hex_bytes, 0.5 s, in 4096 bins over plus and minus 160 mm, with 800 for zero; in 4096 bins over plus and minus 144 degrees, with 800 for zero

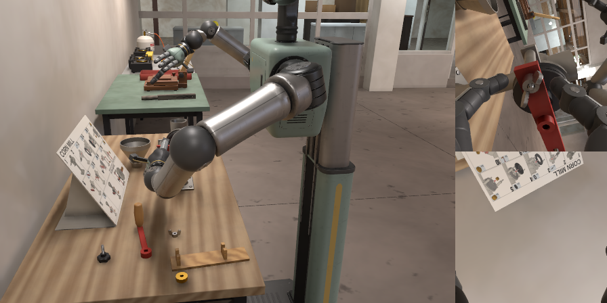R -282 282 1590, -60 51 -62, 35 -52 -78, 126, tips 0 -86 138, 23 83 141, 0 84 141, -23 84 141. L -229 496 1299, -11 -1 99, 37 -93 3, 41, tips 0 28 145, 23 -101 131, 0 -30 146, -23 -101 130. Base. Camera 696, 0 36 93, 100 -1 0

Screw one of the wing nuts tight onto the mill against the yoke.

80080280180080080000080080080080080080080080080080080080096A8DC7557EC82368CB238008008008007F67F28008008008007F47F8800800800
